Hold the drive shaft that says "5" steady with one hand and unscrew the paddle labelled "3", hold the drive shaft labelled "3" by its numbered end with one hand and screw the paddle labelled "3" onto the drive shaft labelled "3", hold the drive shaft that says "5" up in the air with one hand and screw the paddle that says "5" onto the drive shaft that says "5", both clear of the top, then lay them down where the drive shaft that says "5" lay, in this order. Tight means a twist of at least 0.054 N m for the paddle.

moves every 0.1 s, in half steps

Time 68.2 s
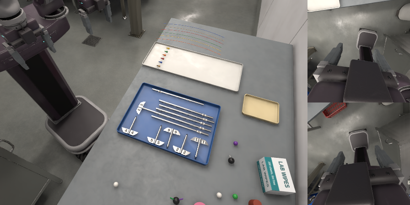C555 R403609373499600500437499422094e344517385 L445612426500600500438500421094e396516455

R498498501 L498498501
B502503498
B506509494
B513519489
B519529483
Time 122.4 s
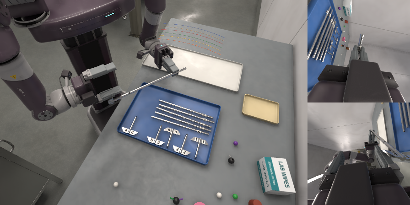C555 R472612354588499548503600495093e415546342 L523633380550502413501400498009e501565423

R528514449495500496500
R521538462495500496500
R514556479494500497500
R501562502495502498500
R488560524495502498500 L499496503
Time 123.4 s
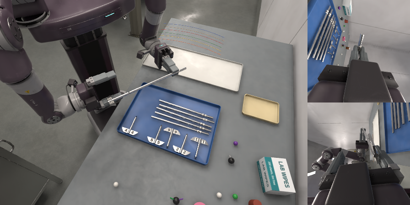C555 R468626361588499548509599486093e414559340 L523633380549502413501400498009e501565423

R487438523496498497500
R498434501494498497500
R511440478494498497500
R523458461495498496500
R529480451495498496500
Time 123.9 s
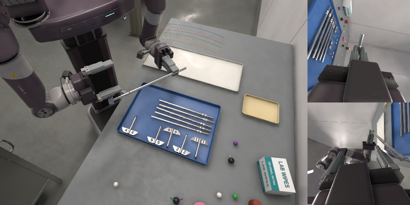C555 R470613357587499549511598482093e414546342 L523633380550502413501400498009e501565423

R529506451495500496500
R525532458495502496500
R516550474496502497500
R505562493495502498500
R492562515495502498500
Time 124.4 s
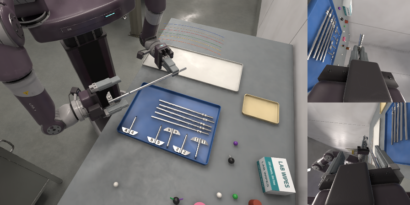C555 R475624349587499549514596477093e417557340 L523633380549502413500400498009e501565423

R479554538494502497500
R471532553494500497500
R466508560495500498500
R467482558495500498500
R473460548495500498500
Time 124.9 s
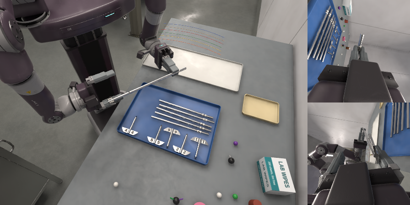C555 R467627363588499548516595473093e414560341 L523633380549502413501400498009e501565423

R483444529495498498500
R495434507496498497500
R508438485495498496500
R520452465495498496500
R527474452495500496500
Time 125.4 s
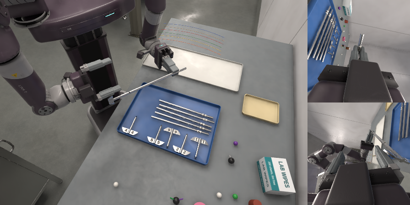C555 R468614361587499549518593469093e414546343 L523633380549502413501400498009e501565423

R530500449496500497500
R526524455495500496500
R519546468494500497500
R508560489495502498500
R496564509495502498500
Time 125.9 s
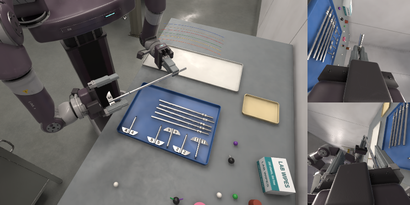C555 R474623351587499549521591465093e416556340 L523633380549502413500400498009e501565423

R483556532494502497500
R474540550
R468516560495502498500
R466490560495500498500
R471466549495498498500
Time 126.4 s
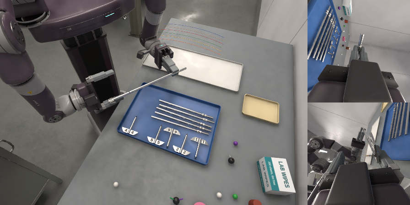C555 R467628364588499548523589460093e414561341 L523633380549502413501400498009e501565423

R480448535495498498500
R492438515494498497500
R504436491
R517448471495500496500
R526466455495500496500
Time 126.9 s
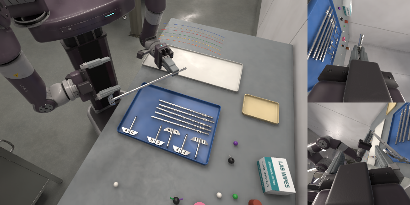C555 R467615363588499548525586456093e413547343 L524633380550502413501400498009e501565423

R530492449495500496500
R529518451495500496500
R520526465496500497500
R510514484
hold
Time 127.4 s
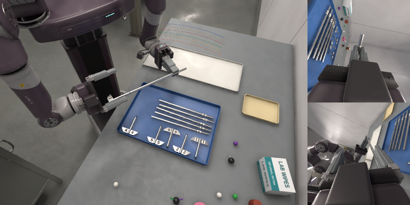C555 R473618353587499549527585454093e416552341 L524633380550502413501400498009e501565423

hold
R500528500497502499500
R500556500496500497500
R493564513494500497500
R482554534
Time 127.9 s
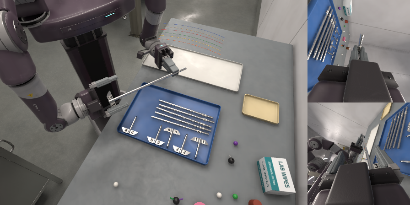C555 R472629355587499549529582451093e416561340 L524633380549502413501400498009e501565423

R471534553495502498500
R466512560495500498500
R467484558495500498500
R471462549495498498500
R483444529494498497500
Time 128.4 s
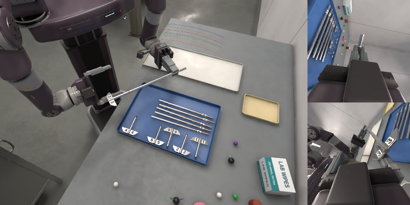C555 R465627368588499548530579447093e413560342 L523633380549502413501400498009e501565423

R496436509
R509440486496500497500
R519450468495500496500
R526472455495498496500
R530496449495498496500
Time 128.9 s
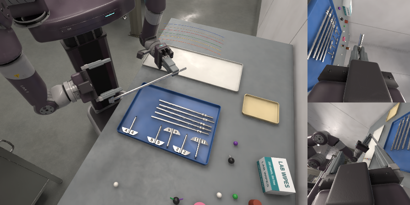C555 R468615362587499548532577444093e414548343 L523633380550502413501400498009e501565423

R527524452494500497500
R520546465494502497500
R509560486495502496500
R497564506496502497500
R483558529495502498500
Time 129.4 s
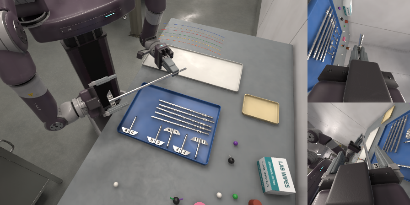C555 R472629356587498549534573441093e416561341 L523633380549502413500400498009e501565423

R475544547495502498500
R469520557495500498500
R468496560495500498500
R472470551495500498500
R479450538495498498500
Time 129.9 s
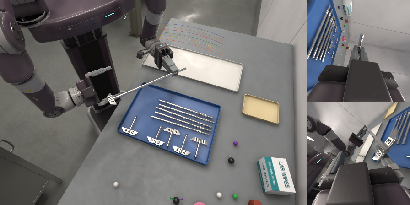C555 R464629369588499548535569437093e413562342 L523633380549502413501400498009e501565423

R490438516494498497500
R503436494
R517448471495500496500
R524464459495500496500
R522484459496498497500
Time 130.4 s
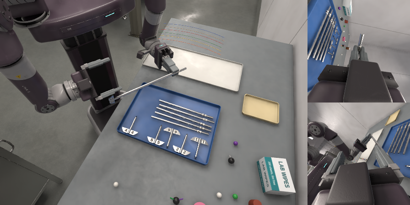C555 R467617363588499548537565434093e413549344 L523633380549502413501400498009e501565423

R517496468496498497500
R517486471
R517470468
R521488462500502500500
R523526461
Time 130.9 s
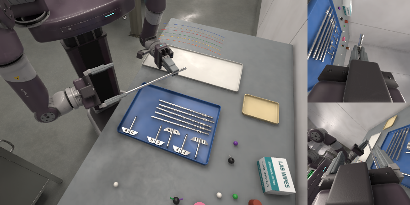C555 R473615354587499549538564433093e415548343 L523633380549502413501400498009e501565423

R517564473
R508586489
R497584508
R490568519
R491538518
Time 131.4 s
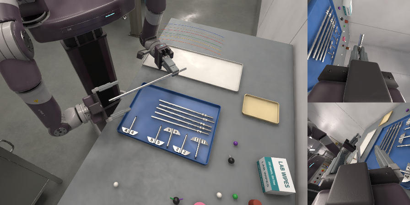C555 R473633353587498549538564434093e417567341 L523633380549502413501400498009e501565423

R496514509
hold
hold
hold
hold
R498496510500502500460
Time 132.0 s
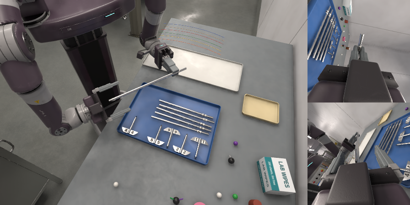C555 R473635354588499548537564433093e416568341 L523633380549502413501400498009e501565423

R500496513500502500460
R499496512500502500460
R500498504500500500460
R498498501500500500460
R498498501500500500480
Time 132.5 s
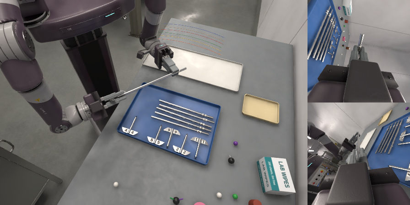C555 R473634355588499547537565433010e417568341 L523633380549502413501400498009e501565423

hold
hold
R499498503507500505500
R499498503522500511500
R498498501553500529500
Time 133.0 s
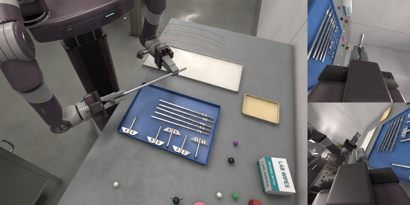C555 R473634355588499548535571438009e417568341 L523633380549502413501400498009e501565423

R500498500582500545500
R498498501596500554500
R499500503592500551500
R499498503562500533500
R499498503528500515500 L499496503498498501500
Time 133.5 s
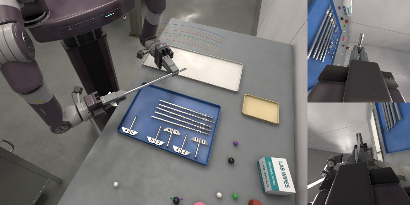C555 R473634355588499548498600506009e417567340 L523633380549503413501400498009e501565423

R499498503509500504500
hold
hold
L500498500500500500537
hold
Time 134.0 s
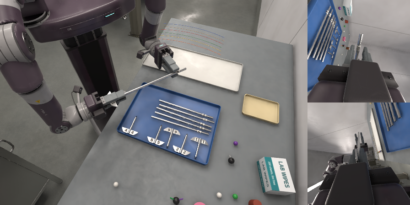C555 R473634355588499548496600508009e417567340 L523633380549503413501400497041e501564423

L499498503
hold
hold
Le508506489
Le516508478
Le520510474
